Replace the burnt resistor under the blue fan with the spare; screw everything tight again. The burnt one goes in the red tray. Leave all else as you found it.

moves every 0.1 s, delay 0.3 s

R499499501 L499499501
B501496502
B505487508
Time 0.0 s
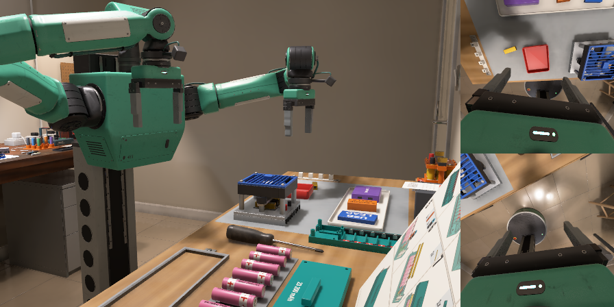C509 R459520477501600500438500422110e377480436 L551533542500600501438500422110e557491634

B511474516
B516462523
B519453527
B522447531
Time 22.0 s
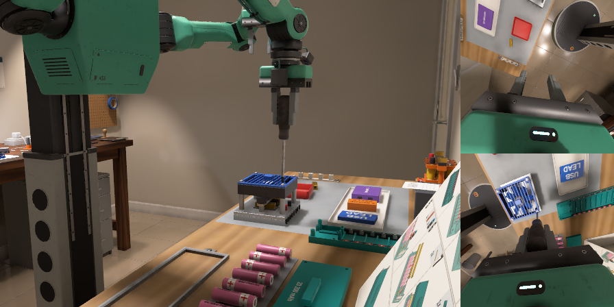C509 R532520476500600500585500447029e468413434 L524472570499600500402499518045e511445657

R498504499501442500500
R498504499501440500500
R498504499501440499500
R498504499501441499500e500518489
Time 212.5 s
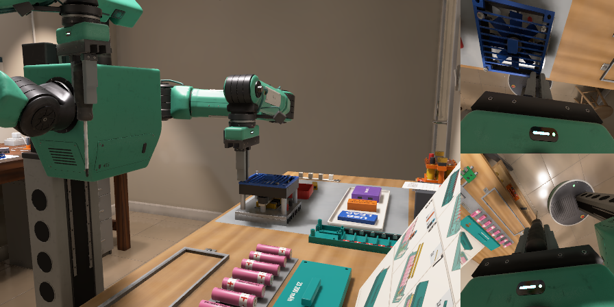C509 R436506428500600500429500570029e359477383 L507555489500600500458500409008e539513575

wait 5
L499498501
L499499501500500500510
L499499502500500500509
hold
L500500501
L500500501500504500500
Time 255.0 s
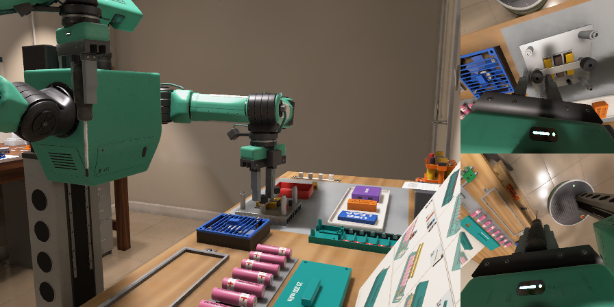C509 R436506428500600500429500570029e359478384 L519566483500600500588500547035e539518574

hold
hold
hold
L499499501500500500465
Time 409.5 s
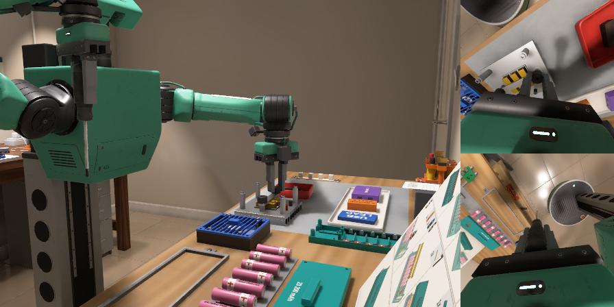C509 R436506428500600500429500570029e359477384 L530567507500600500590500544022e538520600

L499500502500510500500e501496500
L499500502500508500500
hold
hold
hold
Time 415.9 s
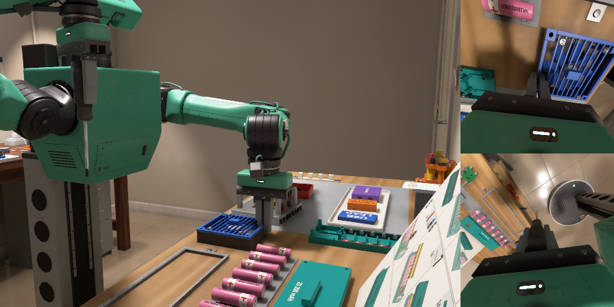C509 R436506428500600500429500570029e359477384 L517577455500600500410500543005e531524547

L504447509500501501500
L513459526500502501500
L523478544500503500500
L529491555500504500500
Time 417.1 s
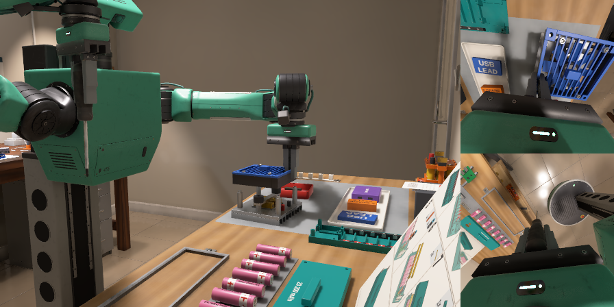C509 R436505428500600500429500571029e359478384 L538556493500600499414500552005e540515586

L499499501
hold
hold
hold
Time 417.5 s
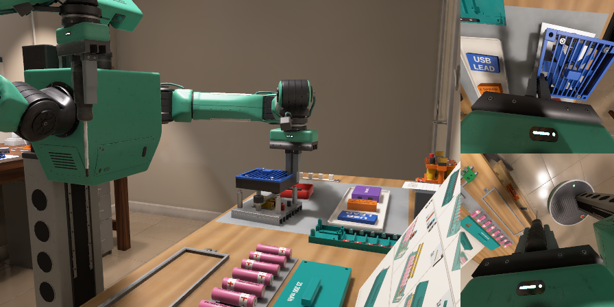C509 R436506428500600500429500570029e359478384 L539558495500600500415500552005e540515587

L500501501
L500504500
L500505500
L499503501
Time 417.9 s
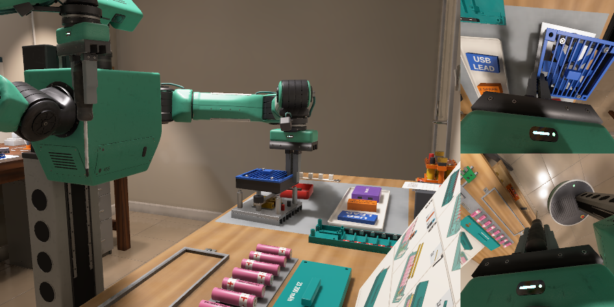C509 R436506428500600500429500570029e359478384 L539558495500600500415500552005e540516587

L499501502
hold
hold
hold
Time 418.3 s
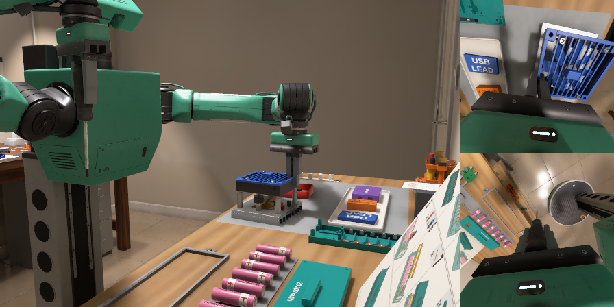C509 R436506428500600500429500570029e359478384 L539560494500600500415500552005e540516587

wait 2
L499500501
L500502501500500500510
L500501501500500501505
L499499501
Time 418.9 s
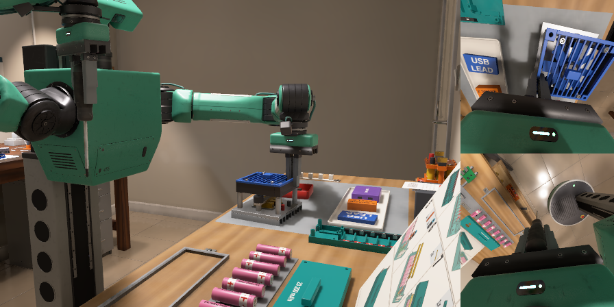C509 R436506428500600500429500570029e359478384 L539561494500600500415500552005e540517587

L499493501
L499487501
L499484501
L500484502500499499500
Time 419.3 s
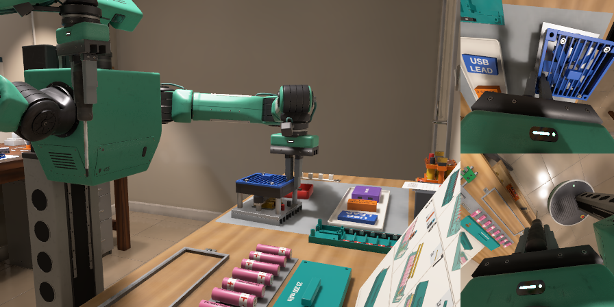C509 R436506428500600500429500570029e359478384 L539561494500600500415499552009e540517587

L499486503500493500500
L499489504499485500509e500492503
L499492505500475500500
L498494507500466500500
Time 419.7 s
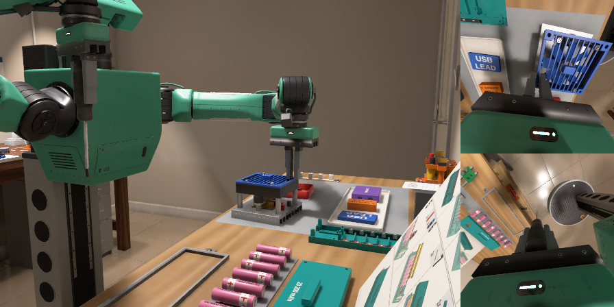C509 R436506428500600500429500570029e359478384 L539555494500600500414500550009e540514587

L497497508500459500500
L498497509500455500500
L498498510500452500500e500498508
L497498509500452500500
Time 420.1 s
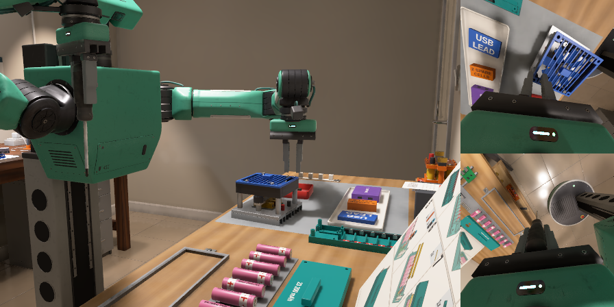C509 R436506428500600500429500570029e359477384 L539552496500600500401500510018e540512589

L497498508500455500500
L497500508499461501500
L498500507499470501500
L499499505500479500500
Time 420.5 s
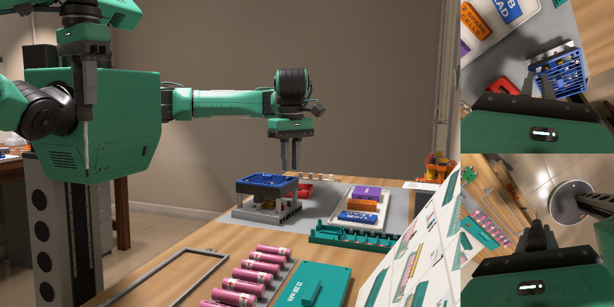C509 R436506428500600500429500570029e359478384 L538551500501600500418501443018e540512592

L499499502500489500500
L499499501
L499499501500500500500
hold
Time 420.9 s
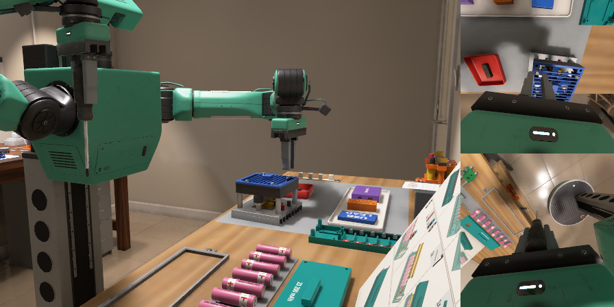C509 R436506428500600500429500570029e359478384 L537551502500600500447500415018e540513594

hold
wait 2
L499506501
L499512501
L499512502
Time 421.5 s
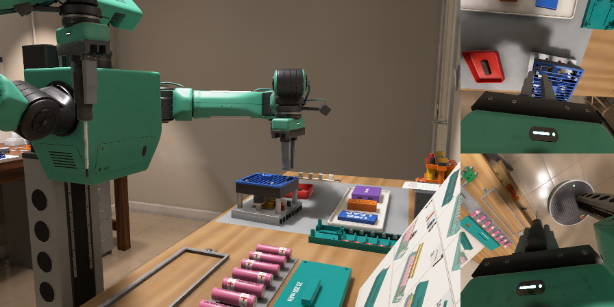C509 R436506428500600500429500570029e359478384 L537551502500600500448500414018e540513594

L499509502
hold
hold
L500500501500500500482
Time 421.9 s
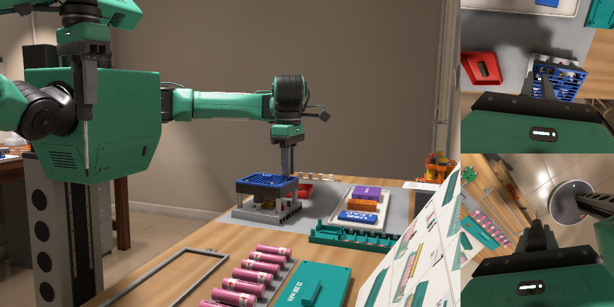C509 R436506428500600500429500570029e359478384 L537556502500600500448500415018e540515594

hold
hold
hold
hold
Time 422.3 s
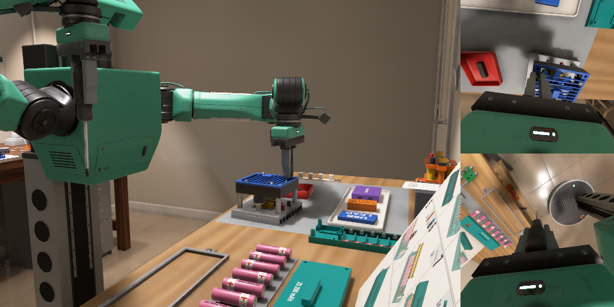C509 R436506428500600500429500570029e359478384 L537556502500600500448500415008e540515594

hold
L499499501497500495500
L500498500493500490500e499497509
L500497501492500488500
L499496502493500488500
L499491501496500493500
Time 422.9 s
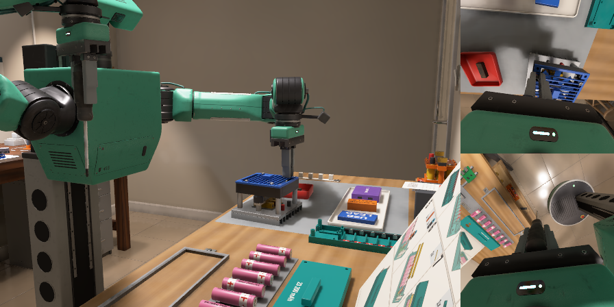C509 R436506428500600500429500570029e359477384 L537556502505600497448500415008e539515596

L500483501
L500480501
L500482501500500500500
L503489499
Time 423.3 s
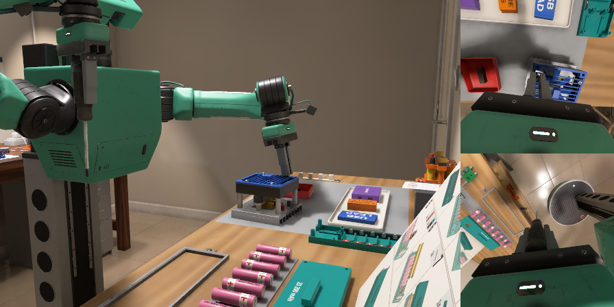C509 R436506428500600500429500570029e359477384 L537554502518598489448500415008e539514599

L507496498
L509500498
L509501498
hold
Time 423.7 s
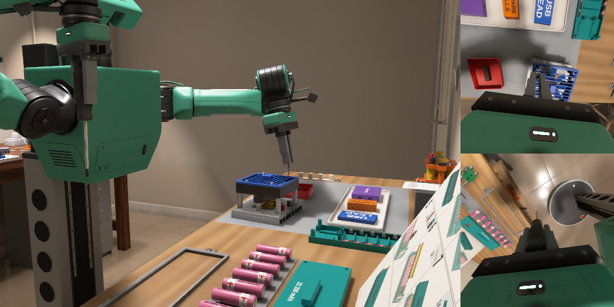C509 R436506428500600500429500570029e359477384 L538547501518598489448500415008e539511598

hold
L500499501
hold
hold
